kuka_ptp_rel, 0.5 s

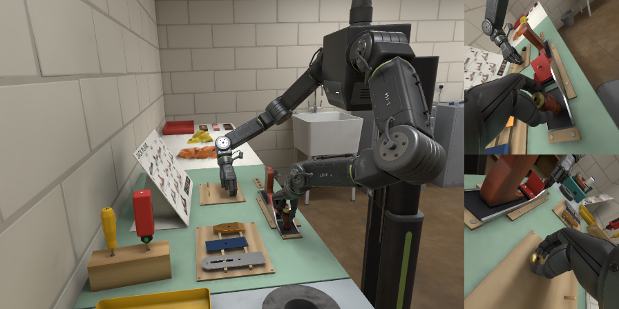R joints 38 29 -60 59 92 -65 -94, 470 -150 870, 0 0 -100, -24 97 0, 19, tips 13 23 105, 20 55 105, 5 53 105, -8 34 51, -18 33 46. L joints 5 55 -60 119 33 -35 -4, 285 124 902, 1 -1 -100, -45 89 -1, 27, tips 12 -21 104, 20 -61 105, 5 -60 105, -9 -36 47, -18 -35 43. Torso joints 924. Base. Camera 420 1017 1357, 4 -96 -27, -100 -3 -3

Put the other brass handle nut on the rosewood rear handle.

R: PTP_REL {A1 -0.01, A2 0.01, A3 -0.01, A4 0.06, A5 -0.02, A6 0.02, A7 0.05}
R: GRIP(4.3)
R: SET_ring({ring_x 0.1, ring_y -0.1, ring_z -2.4})
R: SET_little({little_x -0.3, little_y 0.6, little_z -2.0})
L: PTP_REL {A1 -0.13, A2 0.50, A3 0.02, A4 0.14, A5 0.19, A6 0.38, A7 -0.08}
L: GRIP(11.3)
L: SET_thumb({thumb_x 1.0, thumb_y -4.9, thumb_z -2.5})
L: SET_index({index_x -0.2, index_y 3.6, index_z -1.0})
L: SET_middle({middle_x -1.0, middle_y 4.1, middle_z -1.1})
